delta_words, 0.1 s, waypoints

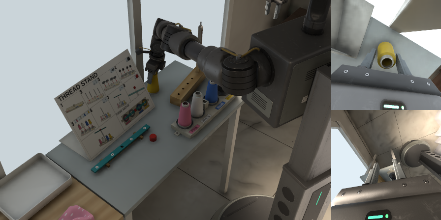R 489 982 1722, 0 100 0, 65 0 -76, 38. L -63 1227 1561, -16 98 7, 42 0 91, 55. Camera 1309, 0 68 74, 100 0 0

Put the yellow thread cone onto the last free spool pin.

R right 0 L up 1 tipaway 0 close 15
